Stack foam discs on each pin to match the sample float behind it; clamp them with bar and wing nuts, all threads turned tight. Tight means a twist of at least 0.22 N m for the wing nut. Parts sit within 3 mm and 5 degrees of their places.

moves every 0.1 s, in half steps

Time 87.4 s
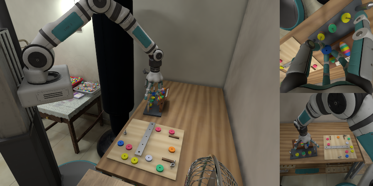C527 R525619485500600499597500474027t500480646i601467639m513519646r488518646l399467639e454490450

R506500618i505498497r500499499l495498497
R505504610i504499497r500499500l495498497
R504504585m500499500
R502504557t500503499i503499498m499497499r502497499l498499498
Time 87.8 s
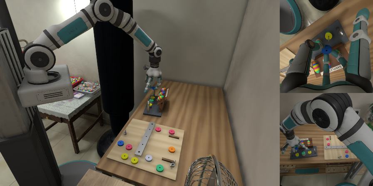C527 R526620506500600499597500474027t500480646i603467638m513519646r487518647l394465635e455499462

R500500526i503499498l500500499
R499498506i503499498l500501500
Rm498498499l499500499
Rt500502499m499499500r501498499
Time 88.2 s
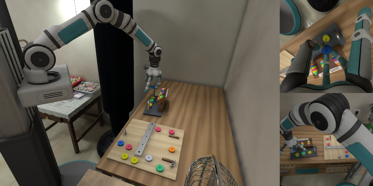C527 R526621509500600500597500474026t500480646i606466636m513518646r488517646l397467638e455500464

Rt500501499i501499499m499500500r501499499l496498497
R498498498t500501500i502499498l495498496
R499498496i503499497r500499500l494498495
Ri503499497m500499500
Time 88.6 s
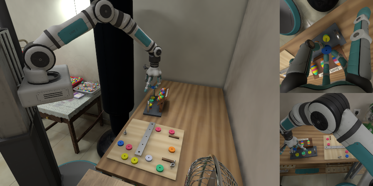C527 R526621508500600500597500474027t500480647i605466636m513519646r487517646l394465635e455500463

Rl497499497
Rt500501499i505499496r501499499l497499497
hold
Ri505498495m500500499l495499496
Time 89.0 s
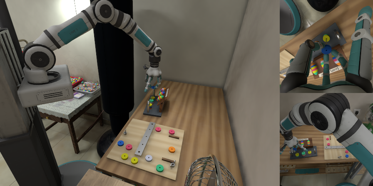C527 R526621508500600500597500474027t500479646i607465634m514519647r487517646l395466636e455500463

R499508496t500501500r501500500
R499524496i503499497
R499534496t500502499i503499497m499498499r501498499l498499498
R500534498i503499498l501500500
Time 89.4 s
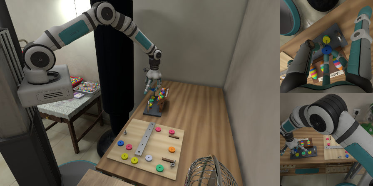C527 R526626508500600500597500474028t500480646i606465635m514519646r487518646l390465632e456503464

R498536498i502499498m499498500l501500501
R498544498l503501502
R498550498t500503499i499500500m498498500r502498499l505501504
R500548498i496501503l504501503
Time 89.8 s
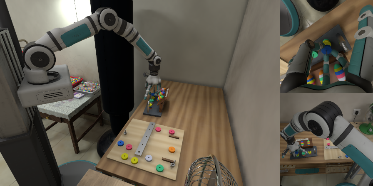C527 R526637508500600500597500474027t500480646i607465634m513518647r487517646l394466635e458509466

R500536498t500501499i498501501m499499499r501499499l499500500
R498518498t500500499i501500499m501500500r499500500l497499497
R498504498t500499500m501501500r499501500l497499498
Rt500499500i502499499
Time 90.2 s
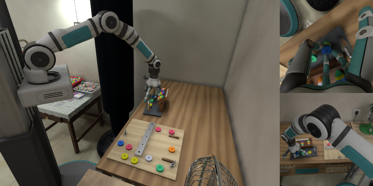C527 R526640508500600500597500474028t500479646i607465634m514519647r487518646l392465633e460512466

Rt500499500m501502500r499501500
Rt500498500m501502500r499502500
Rt500497500m502503500r498503500
R499490496t500496500i502500498m501502500l499500499
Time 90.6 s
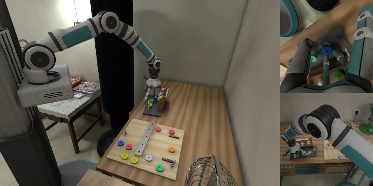C527 R526641508500600500597500474034t500476646i608465634m515521647r485520646l391465633e460512466

R499468496i503499497m500501500l497499497
R500442498i504499496
R500418498i504499497
R501406492t500497500m502502500r498503500
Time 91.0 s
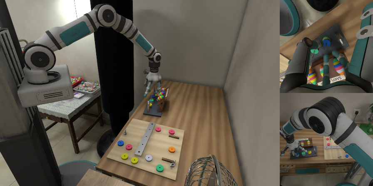C527 R526627508500600500597500474037t500474646i612463630m515522646r484521646l392465633e457505465

R503402476t500496500
R508410455m502502500l496499496
R515434423
R522460396
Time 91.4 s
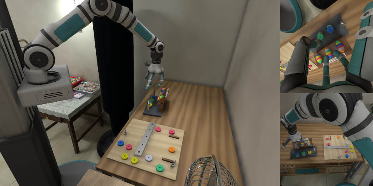C527 R529611496500600500597500474043t500470646i613463629m517524647r482523646l391465633e453493457

R526482382l498499498
R527494379
R525500376
R525500376l496499496
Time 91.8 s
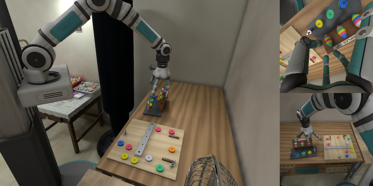C527 R535610470500600501597500474043t500470646i613463629m517524647r482524646l392465633e455489445

R525502376
R525508378
R525520380l498499498
R524534386
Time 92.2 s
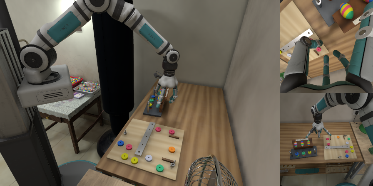C527 R541613443500600501597500474043t500470646i613463629m517524647r482524646l392465633e458490433

R523552392
R520568402l496499496
R515580417
R513580435
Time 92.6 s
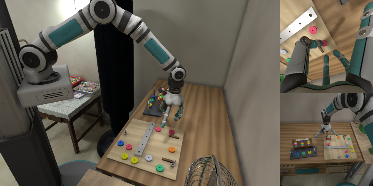C527 R545629424499600501597501474043t500470646i613463629m517524647r482524646l392465633e466499424

R508566455
R504544472l494498494
R499520490
R498504498l496498496
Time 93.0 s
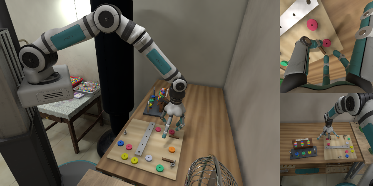C527 R546637419500600500597500474043t500470646i613463629m517524647r482524646l390464632e470507421

Rl496499496
Rl496499496
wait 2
R498496502
hold
R498498502
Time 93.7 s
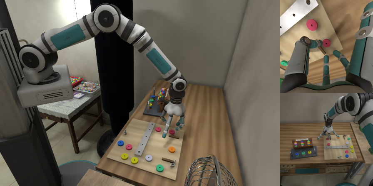C527 R546637419500600500597500474043t500470646i613463629m517524647r482524646l389464631e470506421

hold
hold
R498518500
R498538500m499499500r501500500l498499498
R498544500t500504500m497496500r503497500
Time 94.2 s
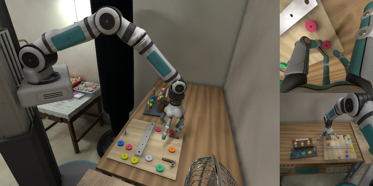C527 R546641419500600500597500474043t500470646i613463629m517524647r483524646l389464631e471509421

R500534500
R498522500m497496500r502497500
R498508500t500504500m497496500r502497500
R498502500r502497501
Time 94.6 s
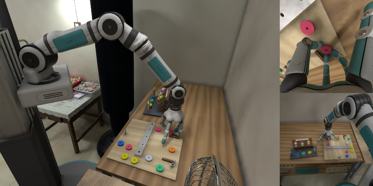C527 R546647419500600500597500474034t500474646i613463629m514519647r485520646l389464631e473513421

Rt500504501
Rt500502499m498497499r501498499
Rt500506497i498501502m497495497r504495497l501500501
R498494502t500507497i494502505m495493497r504494497l505501504
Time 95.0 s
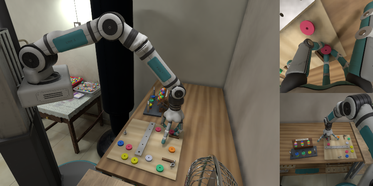C527 R546647419500600500597500474027t500478646i612464630m512517646r487518646l389464631e473513421

R498470502i494502505m496495497l507502506
R495442505t500507497i494502505m495494497r504495497l507502506
R484418526t500506497i494502505m496495497l506502505
R475402551t500504498i494502505m497496498r502497498
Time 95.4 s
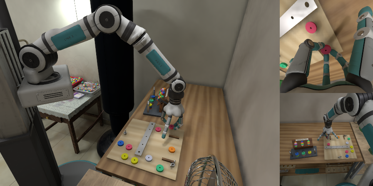C527 R545636421500600500597500474024t500479646i605466636m511515646r488517646l397466637e469505422

R466400572t500503498i494502504m498497498r501498499l503501502
R458410585i495501503m498497499l501501501
R452436600t500502499
R448462612t500503498i496501502r502498499
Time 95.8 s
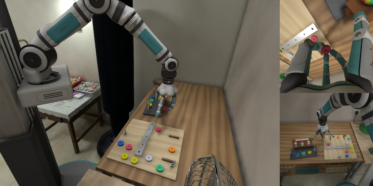C527 R537618440501600500597499474024t500479645i599468640m511515646r488517646l399467639e458490431

R445490618t500504498i496502503m497496498
R445508618i495502503l501500500
R446516614t500502500m498498499r501499500l500499500
R449516608i500500499m498497498l499499499
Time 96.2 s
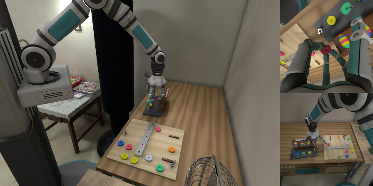C527 R525618465500600499597499474024t500479645i594470643m511515646r488517646l400467640e453486443

R458514585i500500499m499498499l501500500
R472508559t500503499i502499499m498497499l499500499
R486502528t500502499i503499499m499499499l500500499
Ri504498498m499498499l501500500
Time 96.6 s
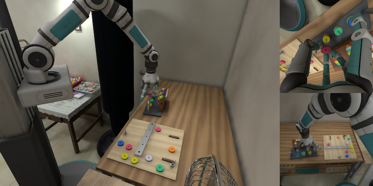C527 R519621480500600499597500474025t500479646i596469642m511515646r487517646l399467639e451487450

Rt500501500i505498497r500499500l500501500
Ri506498496m499499500l498500499
Rt500501500i506498496r499500500l496499497
Rt500500499i506498496r500501500l495498497
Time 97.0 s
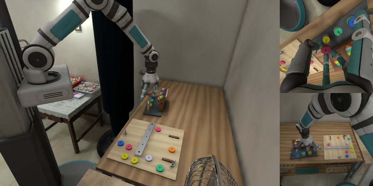C527 R519621479500600500597500474026t500478646i602467638m511516647r487517647l398467638e451487450

R501498496i505499496l495498496
Ri504499497m500499500r501500500l496498497
Rt500501500i504499496m500499499l496499497
Rt500503500i504499496m499498499r502498499l496499496
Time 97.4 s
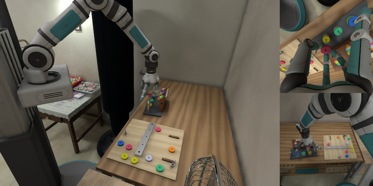C527 R519621479500600500597500474027t500477646i606466635m511516647r487518647l394466636e451487450

Rt500503499i502499498l497499498
Rl501500501
R500510498t500501499r500499499l504501503
R500528498t500501500i503499497l502501501
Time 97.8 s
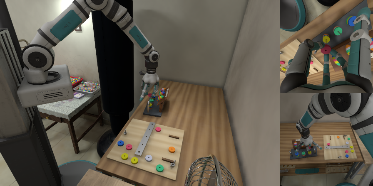C527 R519622479500600500597500474026t500478646i605466636m511516647r488517646l393465634e452488450

R500540498i504499497m500499499r500499500l499500499
R500544498l499500499
R498548498
R498554498i503499497m500499500l499500500
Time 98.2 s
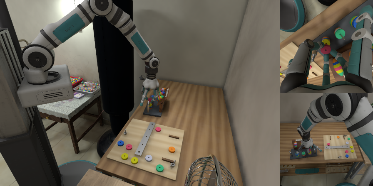C527 R519630479500600500597500474026t500478647i607465634m512516646r487517647l393465634e456493452

R498544498t500501500i501500500l499500500
R500522498t500499500i499500501m499500500r500500499
R498506498m500501500r500501500
R498500498r499501500
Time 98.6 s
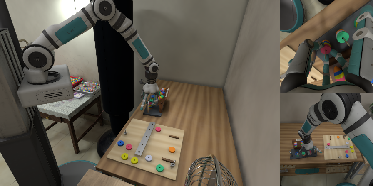C527 R519638479500600500597500474027t500477647i608465634m511516646r487518646l392465634e458497453

Rt500499500m501501500r499501500
Rt500498500m501501500r499502500
Rt500497500m502503500r498503500
R498496498i501500499m503504500l499499498
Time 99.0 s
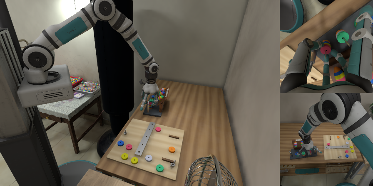C527 R519638479500600500597500474031t500475647i607465634m513517646r486520646l393465634e458497453

R498478498i503499497m503504500l496499497
R498454498i504499496
R499432496i504499497
R495420489m501501500r499501500l496498497
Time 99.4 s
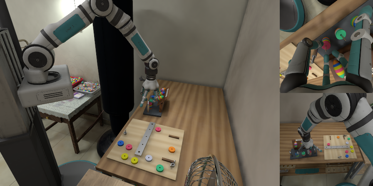C527 R519629479500600500597500474037t500473647i607465634m515521646r485521646l391465633e455492451

R487438466500502500500t500497500i504499497m502503500r498503500l496498496
R478470436i504499496m502503500
R470498409500502500500
R464512392500504500500i503499497r499501500
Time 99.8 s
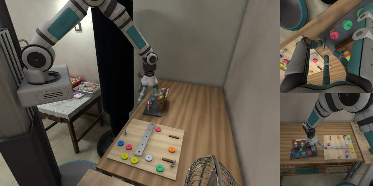C527 R515622467501600500596499473043t500471647i610464632m517524646r483524646l388463630e450483444

R460518383i503499497
R458520381500504502500
R460518383i503499497
R460518383500504500500
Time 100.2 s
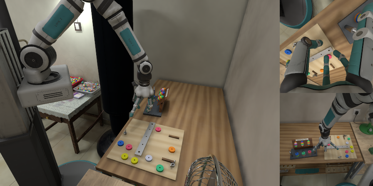C527 R506626442500600501596500471043t500470647i611464631m517524646r483524646l388463630e449480432

R460518383
R458518383498504500500
R458520383
R460520383498504500500
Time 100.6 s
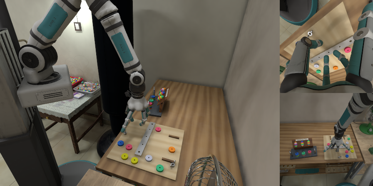C527 R499630420500600501595500468043t500470647i611464631m517524646r482524646l388463630e448478419

R460520383
R459518385498504500500
R459518387
R462516392498504500500
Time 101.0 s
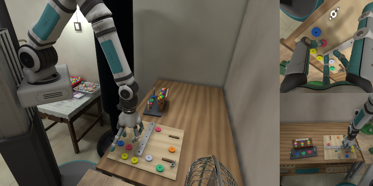C527 R489635391501600501594500466043t500470647i611464631m517524646r482524646l388463630e447480404

R470514413
R478510438
R489504466
hold
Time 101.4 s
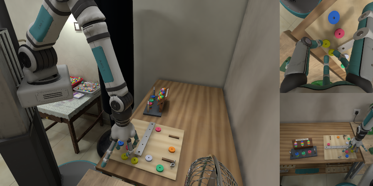C527 R484637377501600501594499465043t500470647i611464631m517524646r482524646l388463630e446482395

hold
hold
hold
hold
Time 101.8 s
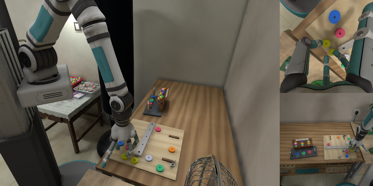C527 R484637377501600500594499465043t500470647i611464631m517524646r482524646l388463630e446482395

hold
R498500502
hold
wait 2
R498516502
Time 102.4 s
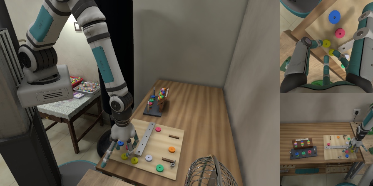C527 R484638377501600500594499465043t500470647i611464631m517524646r482524646l388463630e446482396

R498534502t500502500i501499498m499499500r501499500
R498540500t500506500m497496500r503496500
R500534500500502500500
R500522500t500506500m497496500r503496500
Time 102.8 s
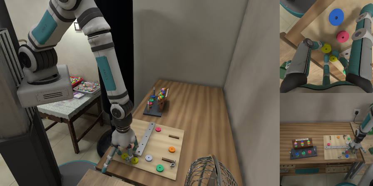C527 R484646377500600500593500464035t500476647i609464633m515521647r485521647l388463630e451488393

R498510500500500500500t500501500m499498500r501498500
Rt500504498i503499497m498497499r502497499l501500501
Rt500501500i504499496m499499500r501499500l499500500
Rt500502499
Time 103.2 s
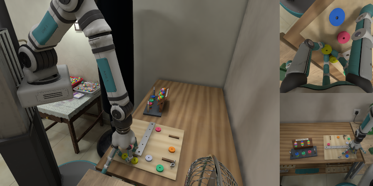C527 R484647377500600500593500464030t500478646i609464633m514519646r486519646l387463629e451489393

Rt500505498i503500498m498497498r502497498l501501501
R498496502t500508496i499501501m496494497r504494497l505502504
R499474504i496501503l507502506
R501452510i493502505m496494497l507502506
